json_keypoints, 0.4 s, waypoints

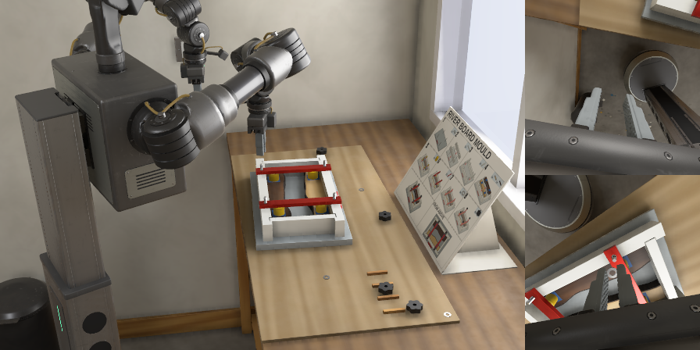R 480 71 1036, 0 0 -100, 69 72 0, 14. L 402 297 1135, 0 0 -100, -48 -88 0, 32. Base. Camera -464 -1540 1904, 45 77 -45, 85 -52 -4
{"right": {"points": [479.7, 71.2, 1155.5, 467.8, 59.2, 1035.5, 491.3, 83.7, 1035.5]}, "left": {"points": [401.9, 296.7, 1255.1, 389.5, 273.9, 1135.1, 414.4, 320.1, 1135.2]}, "base": [0.0, 0.0, 0.000]}

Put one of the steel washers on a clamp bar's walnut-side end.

{"right": {"points": [480.9, 75.6, 1146.8, 473.8, 68.5, 1026.8, 487.6, 83.1, 1026.8]}, "left": {"points": [402.1, 296.0, 1255.3, 389.6, 273.3, 1135.2, 414.6, 319.4, 1135.3]}}
